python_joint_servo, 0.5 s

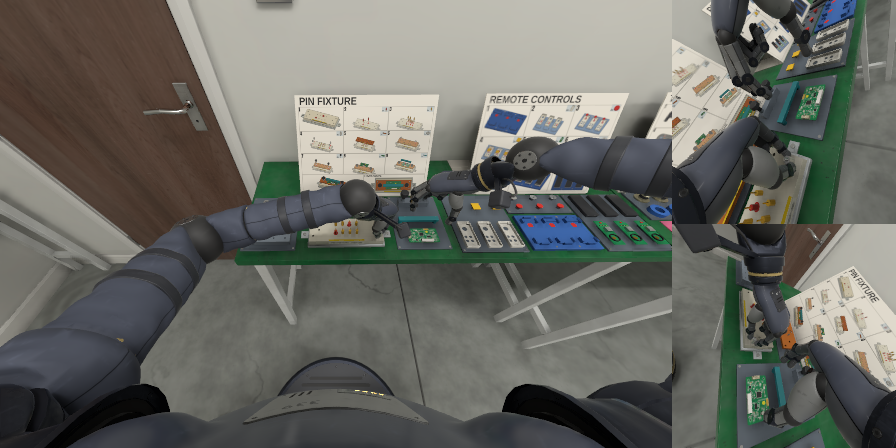R joints -53 120 37 110 119 -31 -29, 498 -243 916, 0 0 -100, 56 83 0, 74, tips 15 2 125, 23 91 125, 7 91 125, -10 40 66, -22 39 59. L joints 62 10 -77 96 41 -70 39, 492 -124 843, 0 0 -100, -72 70 0, 2, tips 16 -34 124, 17 -57 126, 6 -45 63, -10 -43 56, -22 -42 51. Torso joints 642. Base. Head 0 52. Camera 125 0 1347, 62 0 -79, 0 -100 0
right.servo_j([-0.931, 2.094, 0.652, 1.927, 2.075, -0.545, -0.498])
right.gripper.move(0.074)
right.move_thumb(0.015, 0.002, 0.125)
right.move_index(0.023, 0.091, 0.125)
right.move_middle(0.007, 0.091, 0.125)
right.move_ring(-0.010, 0.040, 0.066)
right.move_little(-0.022, 0.039, 0.059)
left.servo_j([1.084, 0.167, -1.343, 1.679, 0.710, -1.227, 0.679])
left.gripper.move(0.002)
left.move_thumb(0.016, -0.034, 0.124)
left.move_index(0.017, -0.057, 0.126)
left.move_middle(0.006, -0.045, 0.063)
left.move_ring(-0.010, -0.043, 0.056)
left.move_little(-0.022, -0.042, 0.051)
torso.move(0.642)
base.move(0.000, 0.000, 0.000)
head.move(0.000, 0.908)

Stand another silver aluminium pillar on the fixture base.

right.move_thumb(0.015, 0.002, 0.124)
right.move_little(-0.021, 0.039, 0.059)
left.servo_j([1.084, 0.166, -1.343, 1.677, 0.710, -1.226, 0.678])
left.gripper.move(0.011)
left.move_thumb(0.016, -0.028, 0.124)
left.move_index(0.016, -0.065, 0.125)
left.move_middle(0.006, -0.044, 0.067)
left.move_ring(-0.010, -0.041, 0.060)
left.move_little(-0.022, -0.041, 0.054)
head.move(-0.002, 0.908)
